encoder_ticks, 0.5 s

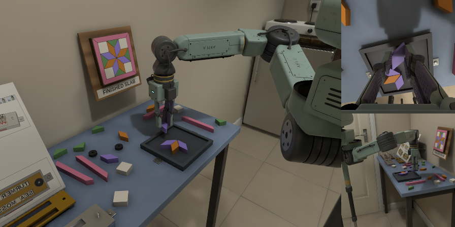R joints 47 109 -85 115 -71 87 66, 650 101 72, 1 0 -100, 4 -100 0, 24. Torso joints 548. Base. Camera 69 488 486, 71 -51 -48, -58 -82 2
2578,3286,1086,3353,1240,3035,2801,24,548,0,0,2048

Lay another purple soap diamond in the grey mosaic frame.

2625,3259,1110,3426,1226,3047,2672,18,549,0,0,2048
